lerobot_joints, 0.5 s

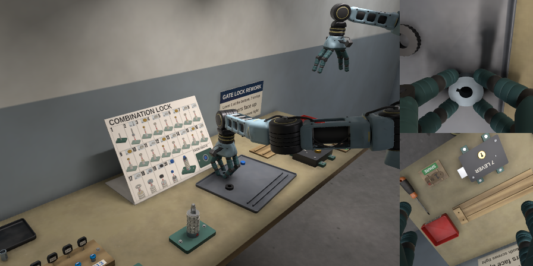R joints 146 33 -125 82 134 -98 -26, 472 -199 378, 0 0 -100, 44 90 0, 112, tips 19 -66 131, 19 66 131, -19 66 131, -19 -66 131. L joints 78 39 -88 60 -96 80 27, 588 305 23, 0 0 -100, 100 10 0, 14, tips 19 15 129, 19 -16 130, -19 -16 130, -19 16 130. Torso joints 657. Base. Camera -143 1153 660, 66 -64 -39, -69 -72 2
{"right_j1.pos": 146.0, "right_j2.pos": 32.6, "right_j3.pos": -125.2, "right_j4.pos": 81.9, "right_j5.pos": 133.7, "right_j6.pos": -98.2, "right_j7.pos": -26.0, "right_grip.pos": 100, "right_thumb_x.pos": 18.6, "right_thumb_y.pos": -65.9, "right_thumb_z.pos": 131.2, "right_index_x.pos": 18.6, "right_index_y.pos": 65.7, "right_index_z.pos": 131.2, "right_middle_x.pos": -18.6, "right_middle_y.pos": 65.7, "right_middle_z.pos": 131.2, "right_ring_x.pos": -18.6, "right_ring_y.pos": -65.7, "right_ring_z.pos": 131.2, "left_j1.pos": 77.8, "left_j2.pos": 39.1, "left_j3.pos": -87.6, "left_j4.pos": 59.8, "left_j5.pos": -95.5, "left_j6.pos": 80.4, "left_j7.pos": 26.8, "left_grip.pos": 13, "left_thumb_x.pos": 19.0, "left_thumb_y.pos": 14.8, "left_thumb_z.pos": 129.1, "left_index_x.pos": 18.6, "left_index_y.pos": -15.8, "left_index_z.pos": 129.5, "left_middle_x.pos": -18.6, "left_middle_y.pos": -16.5, "left_middle_z.pos": 129.7, "left_ring_x.pos": -18.6, "left_ring_y.pos": 15.5, "left_ring_z.pos": 129.5, "t1.pos": 657.2, "forward.pos": 0.0, "left.pos": 0.0, "turn_left.pos": 0.0}

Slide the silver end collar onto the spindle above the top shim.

{"right_j1.pos": 146.1, "right_j2.pos": 32.7, "right_j3.pos": -125.2, "right_j4.pos": 82.0, "right_j5.pos": 133.7, "right_j6.pos": -98.1, "right_j7.pos": -25.9, "right_grip.pos": 100, "right_thumb_x.pos": 18.6, "right_thumb_y.pos": -65.8, "right_thumb_z.pos": 131.2, "right_index_x.pos": 18.6, "right_index_y.pos": 65.7, "right_index_z.pos": 131.2, "right_middle_x.pos": -18.6, "right_middle_y.pos": 65.7, "right_middle_z.pos": 131.2, "right_ring_x.pos": -18.6, "right_ring_y.pos": -65.7, "right_ring_z.pos": 131.2, "left_j1.pos": 82.6, "left_j2.pos": 58.0, "left_j3.pos": -85.0, "left_j4.pos": 74.9, "left_j5.pos": -93.5, "left_j6.pos": 87.4, "left_j7.pos": 27.1, "left_grip.pos": 0, "left_thumb_x.pos": 18.6, "left_thumb_y.pos": 7.8, "left_thumb_z.pos": 126.1, "left_index_x.pos": 18.6, "left_index_y.pos": -1.3, "left_index_z.pos": 123.1, "left_middle_x.pos": -18.6, "left_middle_y.pos": -2.1, "left_middle_z.pos": 124.1, "left_ring_x.pos": -18.6, "left_ring_y.pos": 1.5, "left_ring_z.pos": 123.3, "t1.pos": 657.4, "forward.pos": 0.0, "left.pos": 0.0, "turn_left.pos": 0.0}
